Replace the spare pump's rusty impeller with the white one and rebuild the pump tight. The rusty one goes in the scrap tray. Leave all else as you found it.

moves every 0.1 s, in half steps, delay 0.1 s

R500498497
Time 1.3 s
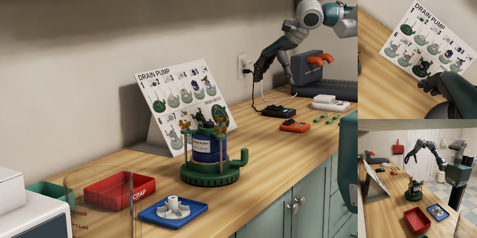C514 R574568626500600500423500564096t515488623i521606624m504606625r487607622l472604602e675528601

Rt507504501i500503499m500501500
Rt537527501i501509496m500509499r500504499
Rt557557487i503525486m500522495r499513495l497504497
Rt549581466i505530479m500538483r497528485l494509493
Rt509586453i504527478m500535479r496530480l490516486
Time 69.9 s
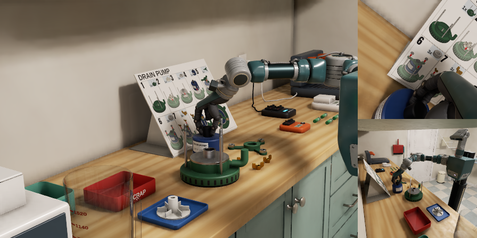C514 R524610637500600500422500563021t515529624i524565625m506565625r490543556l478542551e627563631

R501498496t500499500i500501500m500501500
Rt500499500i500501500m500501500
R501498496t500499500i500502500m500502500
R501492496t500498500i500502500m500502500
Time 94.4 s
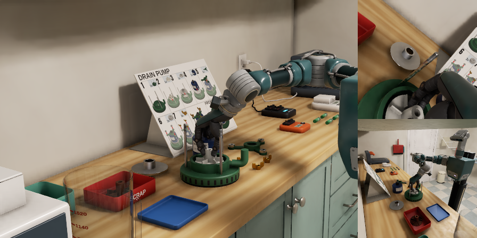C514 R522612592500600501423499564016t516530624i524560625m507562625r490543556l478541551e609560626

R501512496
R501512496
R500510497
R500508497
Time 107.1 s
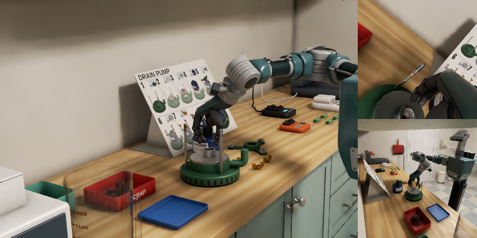C514 R522601593500600500423500563039t515520625i524574626m507574625r490542557l478542551e609556626

R500414500r500497504l501498506
R500440518r500498505
R500466543t500503500i499497500m500497500r500499506l501498504
R504488575t500506500m500498500r500500504
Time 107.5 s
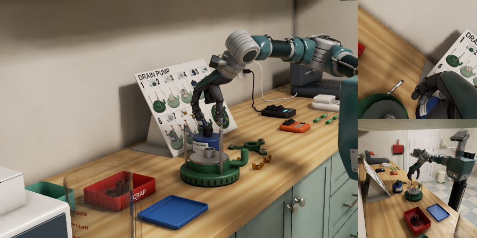C514 R522586595500600500423500563044t515517624i524576626m507576625r490540563l479540558e610548625

R505498596499498502500t500502500e553510519
R504506606i500499500m500499500
R504514606
R504526603
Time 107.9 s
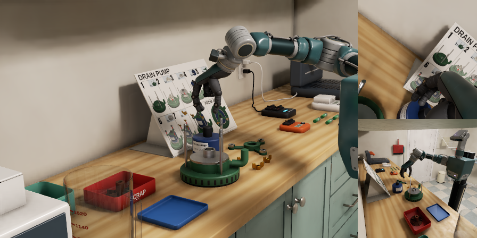C514 R523586615500600500422500563038t515520625i523573626m507574625r490540566l479539559e619550628

R503534598
R503550579
R503558558
R502548531e513518503
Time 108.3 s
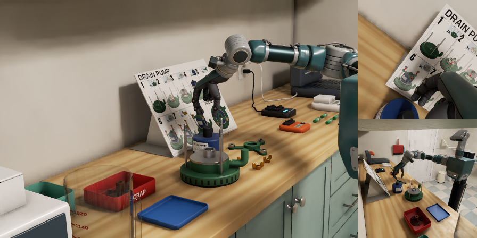C514 R524594634500600500422501563038t515520624i524573626m507573625r490540566l479539559e625556630

R501530511
R500510497
hold
hold
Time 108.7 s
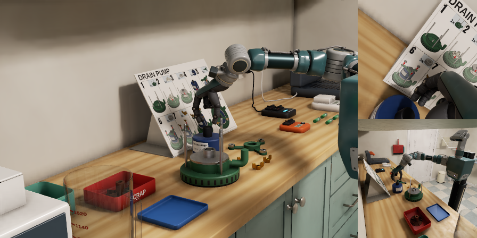C514 R524600637500600500422500563038t515520624i524573626m507573625r490540566l479539559e626558631

R500500497
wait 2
R501524498500502500500
R502546501
R502554501500502500500
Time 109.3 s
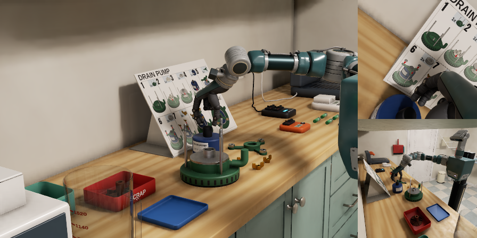C514 R524603637500600500423500563038t515520624i524573626m507573625r490540566l479539559e626559631

R500538500
R501520496
R501506496
hold
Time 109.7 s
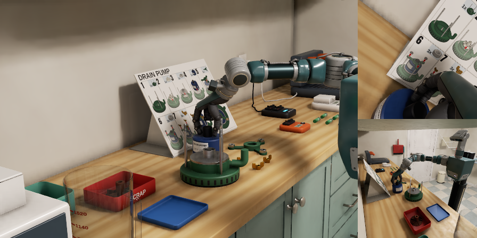C514 R524610638500600500423500564038t515520624i524573626m507573625r490540566l479539559e627563631

Rt500503500i500497500m500497500
Rt500505500i500494500m500495500
Rt500505500m500495500
Ri500498500m500499500
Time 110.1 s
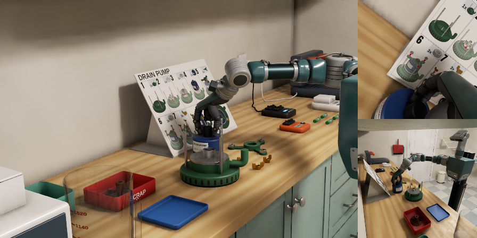C514 R524610638500600500423500564031t515523625i524569626m507569625r490540566l479539559e627563631

Rt501511498i500495499m500495499r500501498l500501499
Rt500501500i500499500m500499500r500500501l500501500
Rt500505499i500497499m500498499r500500499l500500499
Rr500500497l500500497
Rt500507498i499496499m500498499r500500497
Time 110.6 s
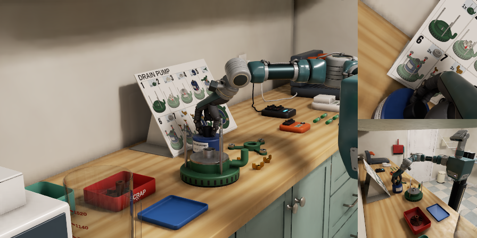C514 R524610638500600500423500564026t515526624i524567625m507567625r490540565l479539559e627563631

Rt501517495i499492498m499494498r500500497
Rt503527490i498486496m499489496r500500497l501501498
Rt503531488i498484495m499487495l501501498
Rt503531488i498483495m500487495r500500497l501501498
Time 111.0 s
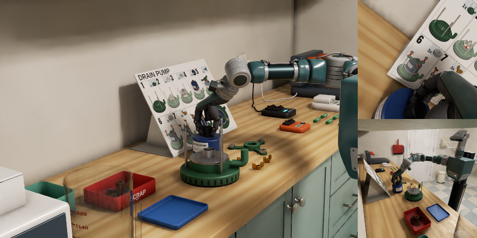C514 R524610638500600500423500564022t515528624i524566625m506565624r490540561l479540555e627563631

Rt503532486i498483494l500500498
Rt503533486r500501498l500500498
Rm499487494
Rr499501498l500501499
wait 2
R500492500r500502499l500501499
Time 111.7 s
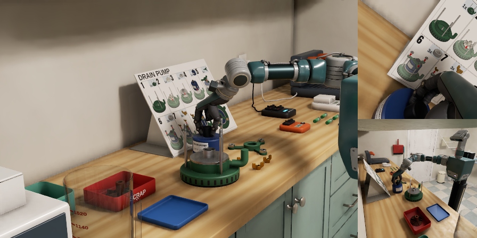C514 R524610638500600500423500564021t515529624i524565625m505565624r490541557l478541552e627563631

R500486500
R501474498
R501462496
R501442493
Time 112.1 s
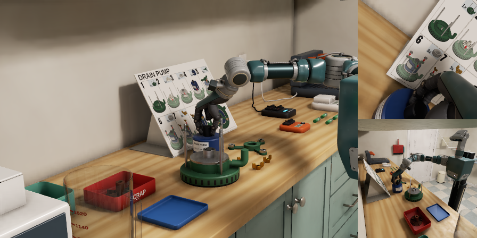C514 R524609638501600500423501564021t515529624i525565625m505565624r490543556l478542551e627563631

R499428492e498468499
R499404489
R499392483
R499382470
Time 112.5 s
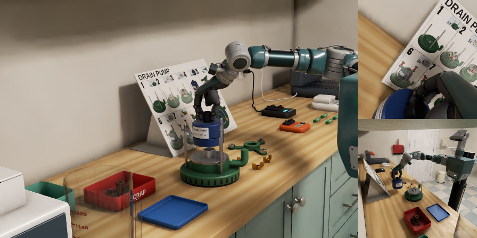C514 R524595637500600500423500564021t515529624i525565625m505565624r490543556l478542551e627557631

R500384457
R499388439e479450487
R498400422e476448485
R497420405t505532487i496483494m501486494e470452482
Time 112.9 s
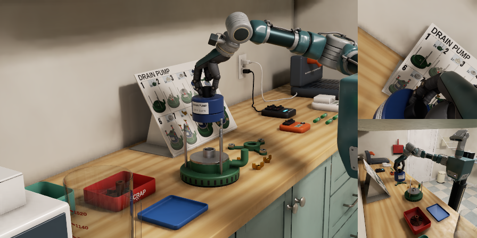C514 R524574628500600500423500564021t514529624i525565625m505565624r490543556l478542551e623548629

R496440394e465464483
R497466390e460472482
R497482392e462478483
R498496407e466484484
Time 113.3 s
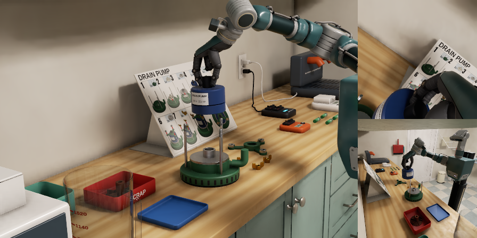C514 R523565607500600500423500564021t515529624i524565625m506565625r490543556l478542551e616540625

R498502425e472488487
R499508449
R500508469
R502504486
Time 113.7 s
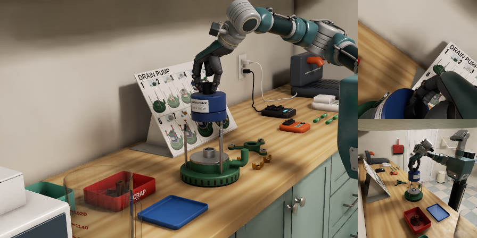C514 R522567593500600500423500564021t515529624i524565625m506565625r490543556l478542551e610537623

R501496493
hold
hold
hold
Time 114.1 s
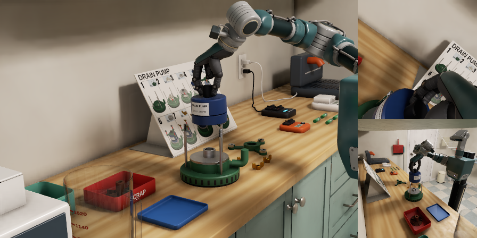C514 R523568593500600500423500564021t515529624i524565625m506565625r490543556l478542551e610538622

R500506497501498498500
R498522499
R498542499
R500552497
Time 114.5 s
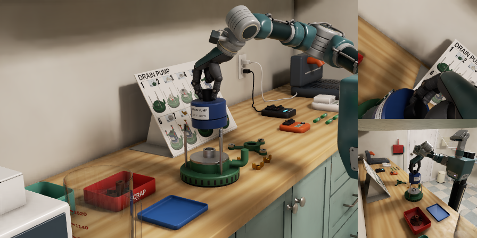C514 R522572593501600500422500563021t515529624i524565625m506565625r490543556l478542551e609539623

R501554496
R501550496e503526508
R501538496e503518505
R501524496e502514504
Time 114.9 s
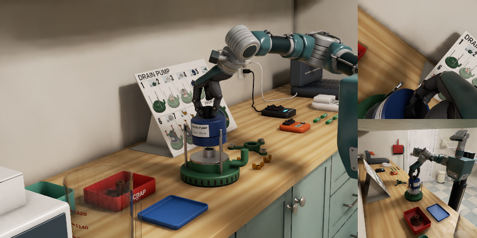C514 R522585593500600500422500563021t515529624i524565625m506565625r490543556l478542551e610546624

R501508496e503506503
hold
hold
hold
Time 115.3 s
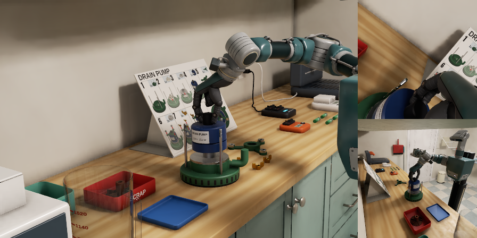C514 R522588593500600500422500563021t515529624i524565625m506565625r490543556l478542551e610547625

hold
hold
R500492497
R500494497502502501500
R500498497
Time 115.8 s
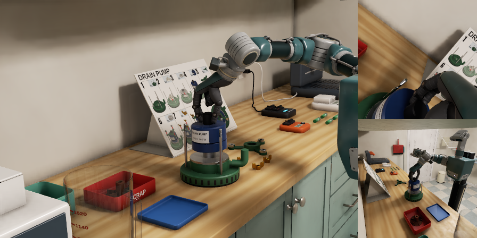C514 R522588593500600500422500563021t515529624i524565625m506565625r490543556l478542551e610547625

R501502496t503531486i497481493
R501502496
R501502496
R500502497
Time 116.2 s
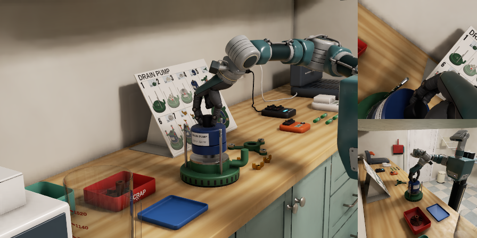C514 R522590593500600500423500564021t515529624i524565625m506565625r490543556l478542551e610548625

R501504496
R503502497
R503502497
R500500497
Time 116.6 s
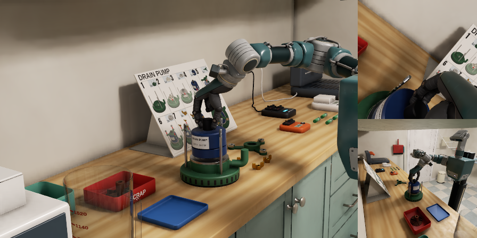C514 R522592593500600500423500564021t515529624i524565625m506565625r490543556l478542551e610549625

R500502497
R500502497
R501502496
R501500496
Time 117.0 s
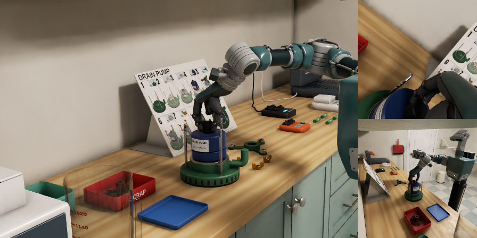C514 R522594593500600500423500564021t515529624i523565625m506565625r490543556l478542551e610551625

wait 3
R500502497t501517495i499491497m500493497
Rt500501500i500501500m500500501
R500500497t500499500m500501500
Rt500499500i499502500m500502500
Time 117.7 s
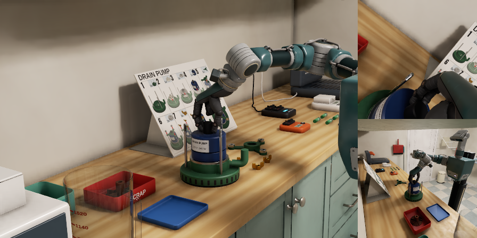C514 R522595593499600501423499564023t515527624i524565625m506565625r490543556l478542551e610551625

R501498496t500499499i500502500m500502499
R501492496t500499500i500503500m500503500
R501472496t500494500i500506500m500507500r500499504l501498502
R503450500l500499503
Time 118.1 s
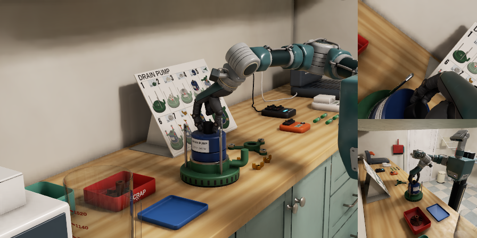C514 R522594593500600500423500564028t515525624i523568625m506568625r490543556l478542551e609551625

R509430511t500496500m501503500r500498507l501498506e514466499
R520426525t500498500i500503500m501502500r500500504l500499504e531464503
R538446554500502500500t500493500i500507500m500507500r500501503
R554478578t500488500i500512500m500512500r500500502l500500502
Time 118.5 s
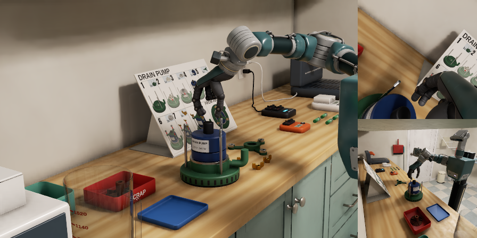C514 R524582595500600501423499564039t515520624i523574625m506574625r490541563l479540556e612545625

R563498596500502500500i500510500
R564502597500502500500
R563506596r500499501l500500501e595520512
R563508593500502500500e591520507
